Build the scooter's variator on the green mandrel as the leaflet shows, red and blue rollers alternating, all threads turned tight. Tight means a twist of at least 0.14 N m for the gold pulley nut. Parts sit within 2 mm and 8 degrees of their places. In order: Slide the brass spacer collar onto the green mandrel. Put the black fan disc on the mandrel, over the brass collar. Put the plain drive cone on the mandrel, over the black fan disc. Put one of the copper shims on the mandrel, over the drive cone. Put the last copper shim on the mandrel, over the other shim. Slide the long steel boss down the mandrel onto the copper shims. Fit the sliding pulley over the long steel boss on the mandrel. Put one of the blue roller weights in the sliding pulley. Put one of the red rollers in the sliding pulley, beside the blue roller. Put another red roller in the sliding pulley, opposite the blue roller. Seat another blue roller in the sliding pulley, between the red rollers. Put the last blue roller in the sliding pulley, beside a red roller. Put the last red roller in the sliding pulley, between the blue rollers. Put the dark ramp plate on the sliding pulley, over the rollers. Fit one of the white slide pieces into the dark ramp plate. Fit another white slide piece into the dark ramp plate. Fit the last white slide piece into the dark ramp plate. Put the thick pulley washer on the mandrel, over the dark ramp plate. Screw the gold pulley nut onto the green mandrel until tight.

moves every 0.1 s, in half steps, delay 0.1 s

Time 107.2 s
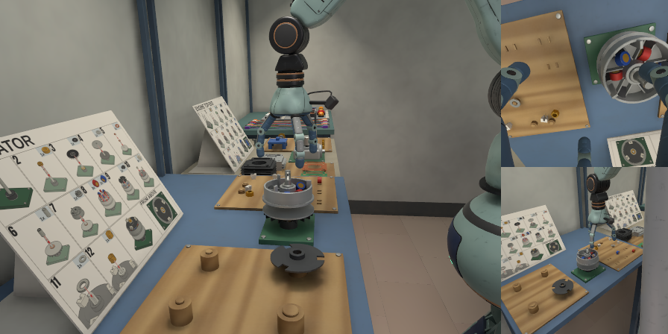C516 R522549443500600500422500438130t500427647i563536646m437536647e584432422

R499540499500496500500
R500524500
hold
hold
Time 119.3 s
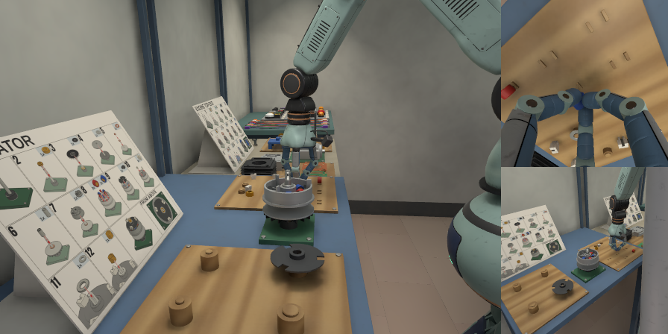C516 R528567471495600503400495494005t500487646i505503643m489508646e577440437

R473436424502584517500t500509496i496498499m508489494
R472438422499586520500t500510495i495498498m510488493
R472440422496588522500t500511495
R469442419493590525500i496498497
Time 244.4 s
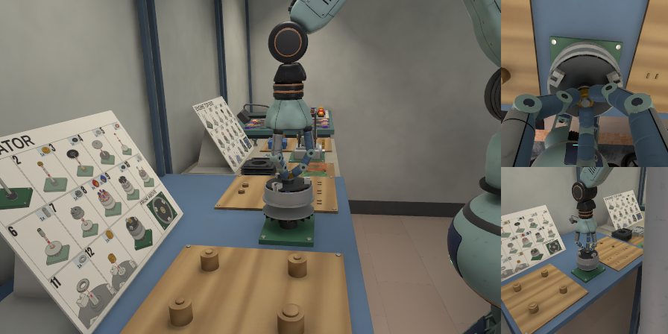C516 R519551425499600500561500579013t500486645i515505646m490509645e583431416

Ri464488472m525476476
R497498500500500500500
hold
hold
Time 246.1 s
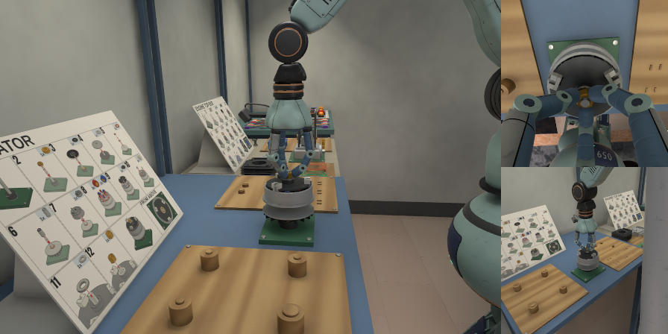C516 R519551425499600501571501571013t500486645i514506646m489508645e583431416

Rt501525485
Rt501524485i462491472
Rt501524485
Rt501524485i463492472
Rt501519489i470490479m520480482
Rt500507497i489497495m507492496
Rt500499500i501501500m499500500
Rt500497500i502502500m497501500
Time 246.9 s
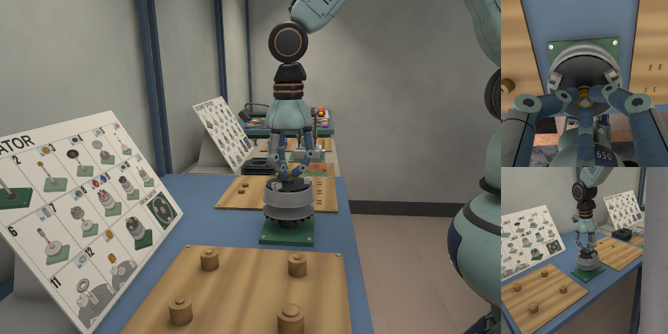C516 R519551425499600501571501571015t500485646i515506646m488509646e583431416

Rt500495500i503503500m496502500
Rt500494500i504504500m494502500
Ri504504500m493501500
Rm495501501
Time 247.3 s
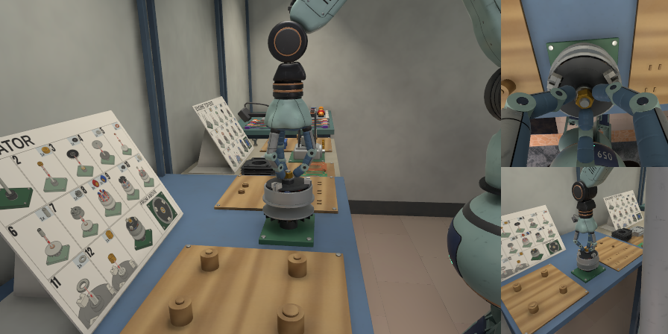C516 R518551425499600501571501570027t500478646i519510646m482511646e583431416

Rt500499501m498500501
hold
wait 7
R500486500t500499500i500501501m499501500
R500470500t500494500i504503501m495503500
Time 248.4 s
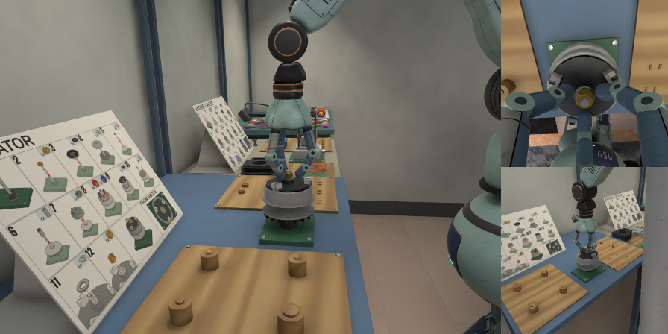C516 R519550425499600501571500570030t500477647i520511646m480511647e584430416

R500454500t500485500i512508500m487507500
R504440499m488507500
R520430495
R541428492i504502500
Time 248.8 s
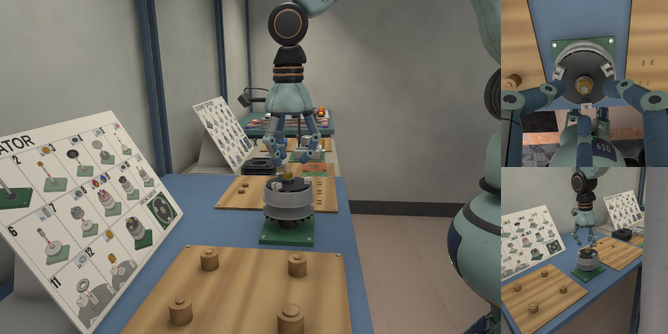C516 R519539425498600501571501570056t500464647i530518646m469518647e593427414

R561434490
R566444489
R554460491
R537474493
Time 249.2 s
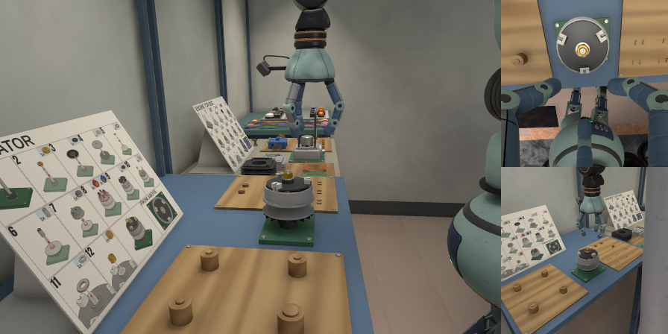C516 R533525422498600501571501570060t500462647i533519647m467519647e610422412

R519488497
hold
hold
hold
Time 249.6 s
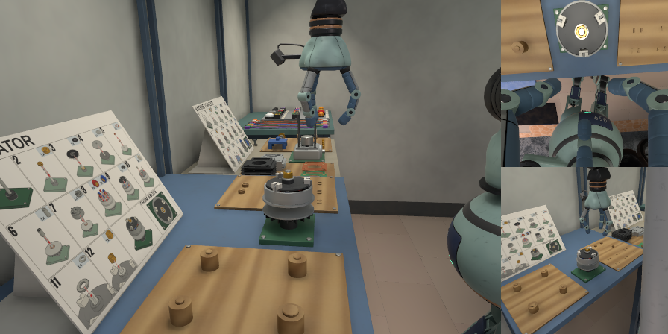C516 R536523422498600501571501570060t500462647i533519647m467519647e613422411

hold
hold
hold
hold
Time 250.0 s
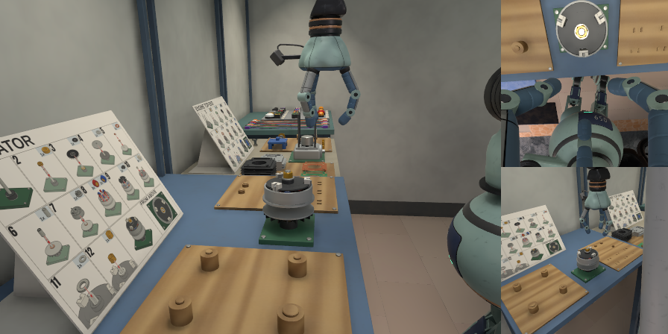C516 R536523422499600501571501570060t500462647i533519647m467519647e613422411

hold
hold
hold
hold
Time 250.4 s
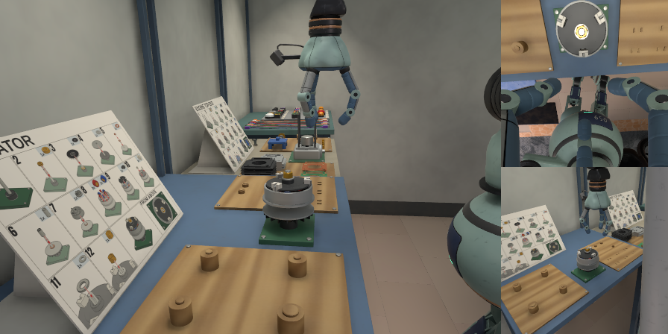C516 R536523422499600501571501570060t500462647i533519647m467519647e613422411

done
